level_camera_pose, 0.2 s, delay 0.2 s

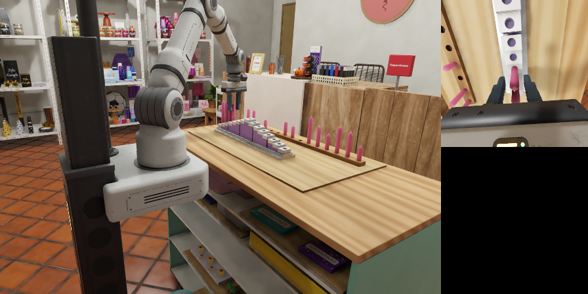R 63 266 1403, 0 100 0, -86 0 -52, 34. Base. Camera 409, 0 31 95, 100 -1 0
R516566601500600500414500448034 B500500500

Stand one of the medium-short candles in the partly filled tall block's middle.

R517549605499600503408500461034
